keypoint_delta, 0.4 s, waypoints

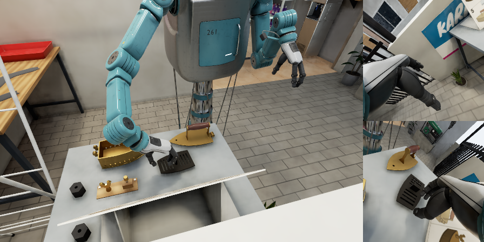R -76 553 425, 0 100 0, 97 0 23, 38, tips 15 20 124, 21 73 125, 4 73 125. L 427 377 720, 0 100 0, -37 0 93, 96, tips 15 12 123, 21 -106 124, 4 -106 125. Base. Camera 618, -1 65 76, 100 1 0

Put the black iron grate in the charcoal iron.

R512489510500501499499501503t500500500i500500500m500499500 L500500500 B500500500
